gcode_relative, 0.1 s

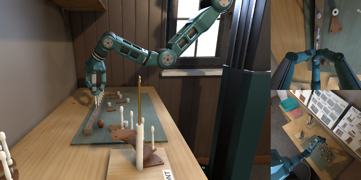R 637 75 121, 6 11 -99, -89 46 0, 1, tips 0 -10 152, 7 4 152, -7 4 153. Base. Camera 473 779 337, -3 -96 -28, -100 3 -1

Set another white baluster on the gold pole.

G91 G1 X-1.0 Y6.4 Z4.2 A0.0 B0.0 C0.0 S0.1
